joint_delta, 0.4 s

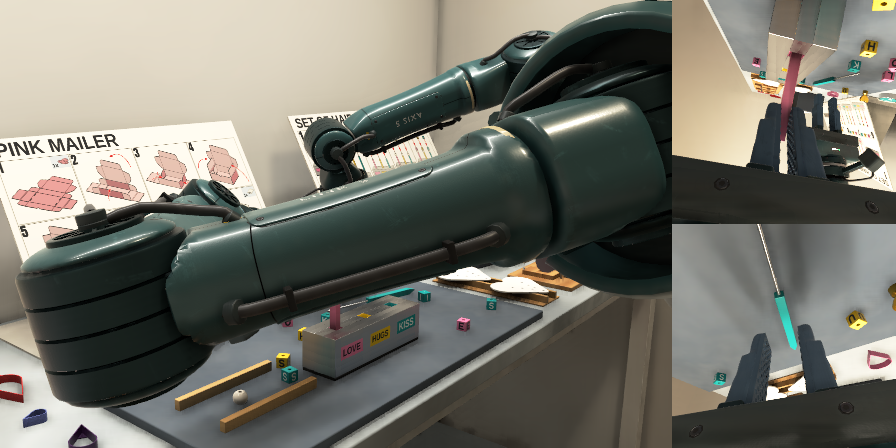R joints 100 12 -119 69 -81 91 -25, 529 -154 66, -8 -41 -91, 98 -20 1, 25. L joints 66 57 -77 110 125 -45 -61, 422 76 120, 0 -87 -49, 100 1 0, 8. Torso joints 338. Base. Camera -101 686 370, 63 -75 -22, -76 -65 1

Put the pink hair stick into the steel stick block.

R475495491479490487496500 L491498500496498503492497 B500500500
